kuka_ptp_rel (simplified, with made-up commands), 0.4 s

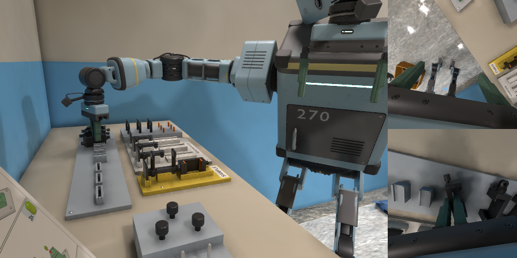R joints -26 97 48 65 97 -82 -7, 416 -715 33, 1 -1 -100, -23 -97 1, 7. L joints 147 12 -86 94 115 -98 84, 432 -4 250, 0 0 -100, 0 -100 0, 110. Torso joints 341. Base. Camera 969 -13 300, -84 -47 -27, -49 87 2

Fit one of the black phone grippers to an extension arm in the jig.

R: PTP_REL {A1 9.29, A2 -5.74, A3 3.53, A4 14.16, A5 -7.15, A6 -11.02, A7 -12.65}
R: GRIP(0.0)
